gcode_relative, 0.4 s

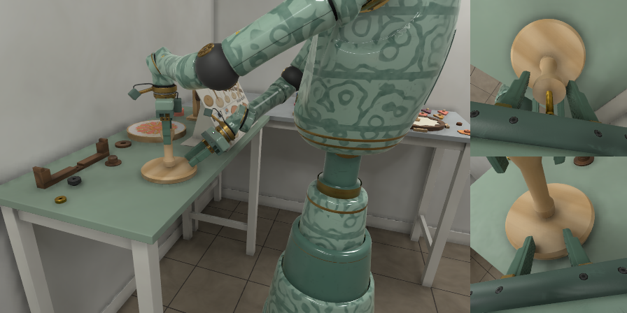R 452 28 35, 68 47 -57, 56 -83 0, 44. L 508 65 116, 0 -2 -100, 36 -93 1, 57. Base. Camera 101 908 434, 21 -90 -38, -97 -24 2

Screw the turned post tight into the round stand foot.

T2 G91 G1 X-0.1 Y0.0 Z0.0 A0.1 B0.0 C44.3 S56.9
